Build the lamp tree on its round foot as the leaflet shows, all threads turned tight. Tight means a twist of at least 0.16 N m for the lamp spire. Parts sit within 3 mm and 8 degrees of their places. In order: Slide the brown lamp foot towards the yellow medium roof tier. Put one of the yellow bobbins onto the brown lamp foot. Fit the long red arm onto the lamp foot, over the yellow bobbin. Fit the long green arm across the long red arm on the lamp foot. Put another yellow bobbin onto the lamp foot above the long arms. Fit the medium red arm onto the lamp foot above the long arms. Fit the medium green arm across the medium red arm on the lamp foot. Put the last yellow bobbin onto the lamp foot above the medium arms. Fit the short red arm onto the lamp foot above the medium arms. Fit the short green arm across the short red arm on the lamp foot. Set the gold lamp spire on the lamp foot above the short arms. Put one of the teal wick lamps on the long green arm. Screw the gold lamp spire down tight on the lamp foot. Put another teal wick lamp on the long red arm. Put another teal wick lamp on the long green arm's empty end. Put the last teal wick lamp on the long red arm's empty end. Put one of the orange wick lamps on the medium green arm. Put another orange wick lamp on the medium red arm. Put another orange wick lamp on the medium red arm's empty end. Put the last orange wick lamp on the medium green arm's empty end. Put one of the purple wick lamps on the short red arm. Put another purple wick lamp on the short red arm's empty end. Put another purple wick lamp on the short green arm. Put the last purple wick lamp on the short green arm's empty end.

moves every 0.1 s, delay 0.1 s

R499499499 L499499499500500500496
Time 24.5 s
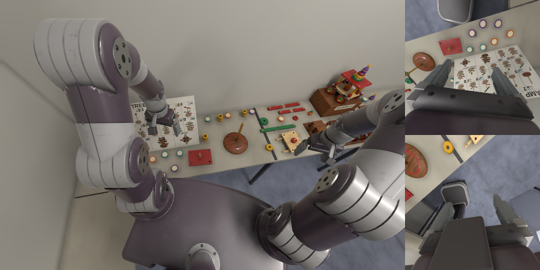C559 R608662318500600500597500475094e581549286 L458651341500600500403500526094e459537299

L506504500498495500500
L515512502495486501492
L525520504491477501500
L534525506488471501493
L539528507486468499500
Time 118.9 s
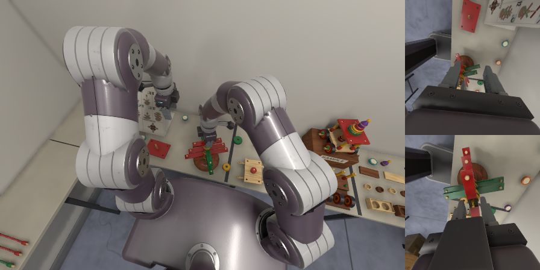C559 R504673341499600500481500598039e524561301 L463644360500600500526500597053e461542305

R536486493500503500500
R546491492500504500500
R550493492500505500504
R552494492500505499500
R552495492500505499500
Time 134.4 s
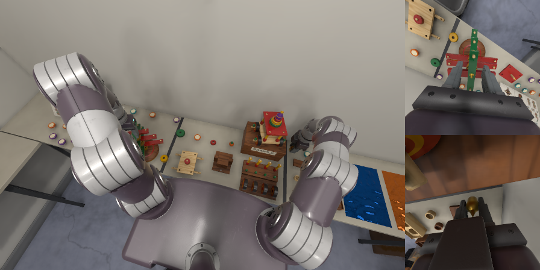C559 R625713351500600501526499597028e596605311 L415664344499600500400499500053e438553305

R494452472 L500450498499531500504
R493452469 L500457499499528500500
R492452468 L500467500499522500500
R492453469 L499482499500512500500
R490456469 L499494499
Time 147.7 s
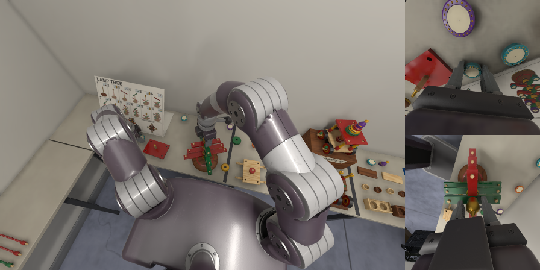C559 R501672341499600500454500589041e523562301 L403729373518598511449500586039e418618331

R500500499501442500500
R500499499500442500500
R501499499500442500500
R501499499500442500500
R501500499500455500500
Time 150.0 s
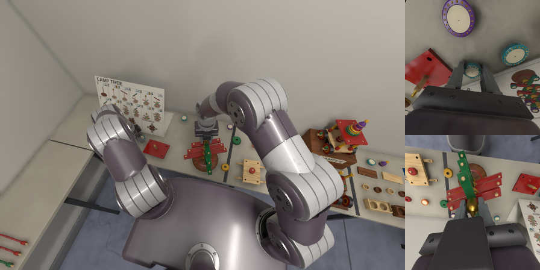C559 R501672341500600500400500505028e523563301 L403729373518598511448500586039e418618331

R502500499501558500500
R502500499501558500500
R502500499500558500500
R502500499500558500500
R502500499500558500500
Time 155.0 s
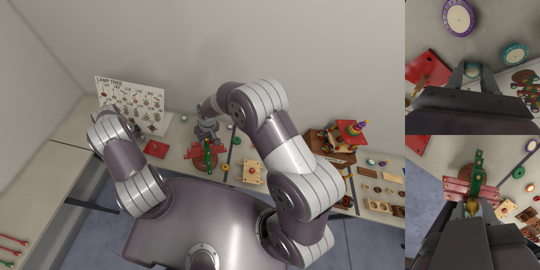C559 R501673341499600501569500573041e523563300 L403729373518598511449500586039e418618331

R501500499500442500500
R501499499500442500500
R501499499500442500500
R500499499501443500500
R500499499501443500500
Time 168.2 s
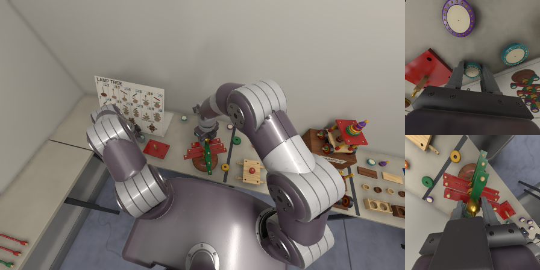C559 R501674341500600500424500435041e523563300 L403729373517598511448500586039e418617331

R501499499500478500500
R501499499500458500500
R500499499500448500500
R500499499500446500500
R501499499500446500500
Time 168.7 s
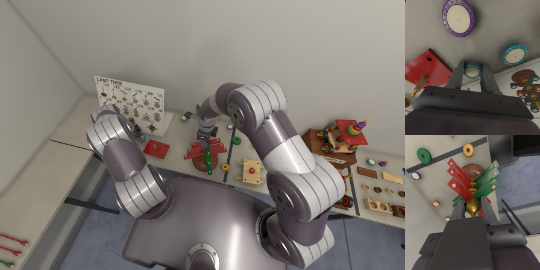C559 R501673341500600500474500404041e523563300 L403729373518598511448500586039e418617331

R501499498500446500500
R501499498500446500500
R500499499500446500500
R500500499500446500500
R500500499500446500500
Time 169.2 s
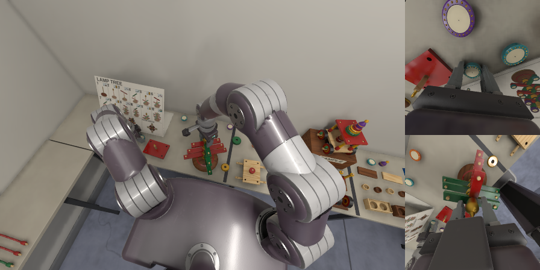C559 R501673341500600501572501431041e523563300 L403729373518598511448500586039e418617331

R501499499500446500500
R501499499500446500500
R501499499500446500500
R501499499500446500500
R500499499500446500500
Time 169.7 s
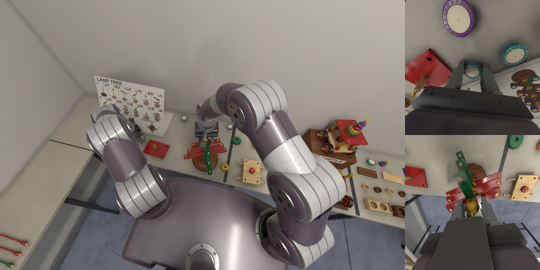C559 R501673341499600501598500521041e523563300 L403729373518598511448500586039e418617331

R500499499500446500500
R500499499500446500500
R501499499500446500500
R501500499500446500500
R501500499500446500500
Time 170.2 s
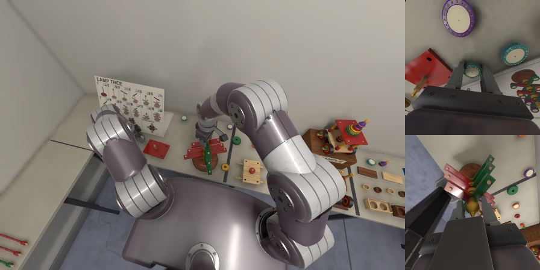C559 R501674341499600500537500593041e523563300 L403729373518598511448500586039e418617331

R501499498500446500500
R501499498500446500500
R501499499500446500500
R501499499501445500500
R501499499501446500500
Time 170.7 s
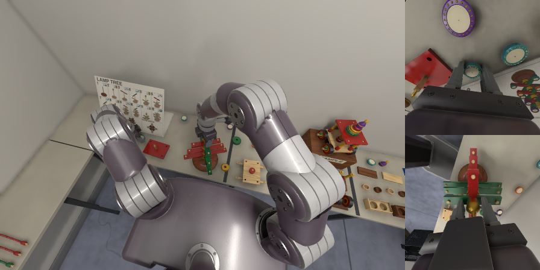C559 R501673341499600500444500583041e523563300 L403729373518598511448500586039e418617331

R501499498500446500500
R500499499500446500500
R500500499500449500500
R501500499500468500500
R501499499500488500500
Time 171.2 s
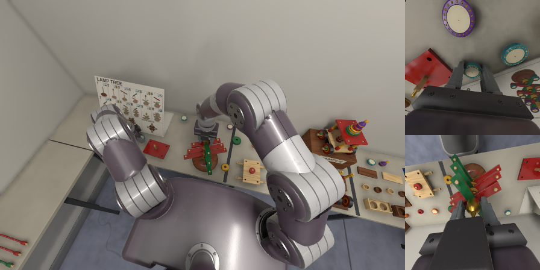C559 R501674341500600500401500514041e523564300 L403729373518598511448500586039e418617331

hold
hold
R500499499500500500460
Re499497502
hold
R501500498
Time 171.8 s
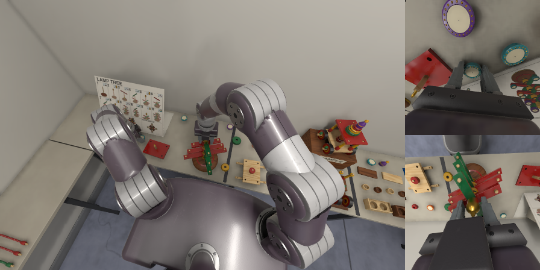C559 R501673341500600500400500509041e523563301 L403729373518598511448500586039e418617331

hold
hold
hold
hold
R502499499501504500500
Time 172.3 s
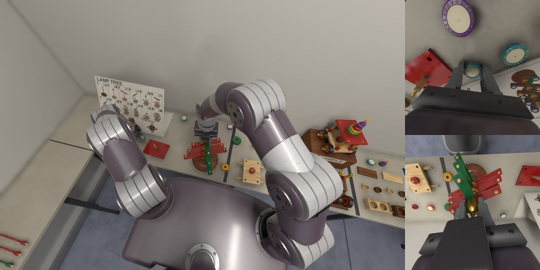C559 R501674341500600500400500510028e523563301 L403729373518598511448500586039e418617331

R501499499501522500500
R501499499500541500500
R501499499500552501500
R501499499500554500500
R502499499500554500500
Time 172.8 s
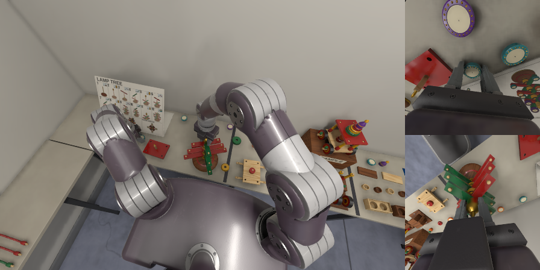C559 R501674341500600500423500563028e523563301 L403729373518598511448500586039e418617331

R502499499500554500500
R502499499500553500500
R502499499500553500500
R502499499500554500500
R502499499500554500500
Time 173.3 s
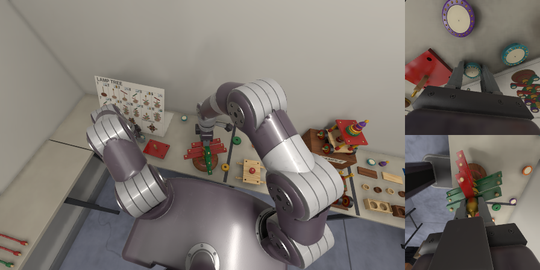C559 R501674341499600500508500600028e523563301 L403729373518598511448500586039e418617331

R502500499500554500500
R502500499500554500500
R502500498500554500500
R502500498500554500500
R502500498500554500500
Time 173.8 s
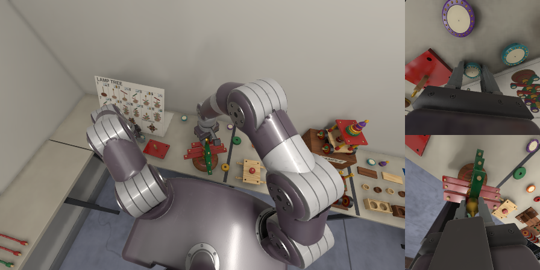C559 R501674341499600501587501549028e523563301 L403729373518598511448500586039e418617331

R502500498500553500500
R502500498500553500500
R502500498500554500500
R502500498500554500500
R502500498500554500500
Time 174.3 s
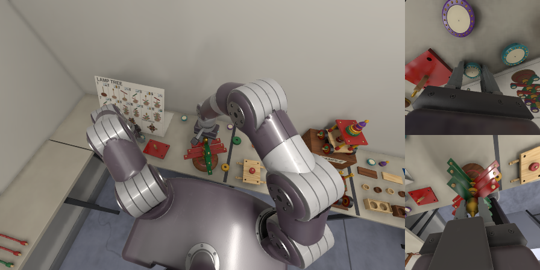C559 R501674341499600501590501456028e523563300 L403729373518598511448500586039e418617331

R502500498500554500500
R502500498500554500500
R501500498500555500500
R501500498500552500500
R501500498500534500500
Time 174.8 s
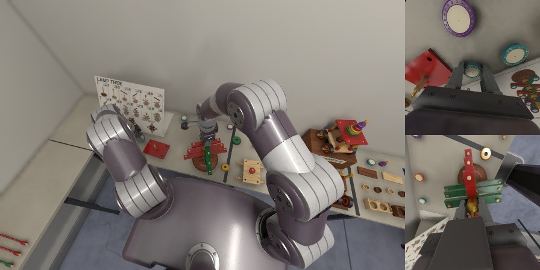C559 R501674341500600501507501400028e523563300 L403729373517598511448500586039e418617331

R501499498500514500500
hold
hold
R501499499500501500516
hold
hold
